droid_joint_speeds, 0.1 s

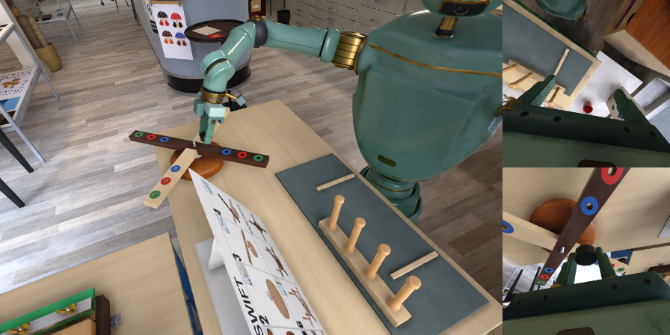R joints 122 63 -109 95 -123 90 -156, 586 -407 145, 32 -11 -94, 30 95 -1, 36. L joints 147 65 -108 112 164 -131 95, 421 326 278, 0 0 -100, 0 100 0, 110. Torso joints 241. Base. Camera 918 186 625, -48 -55 -69, -72 69 -5

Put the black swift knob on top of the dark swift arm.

[-0.12, 0.06, -0.02, -0.40, -0.08, -0.05, 0.19, 0.76, 0.01, 0.01, 0.00, 0.01, 0.00, 0.00, 0.00, 0.00, 0.000, 0.000, 0.000, 0.00]
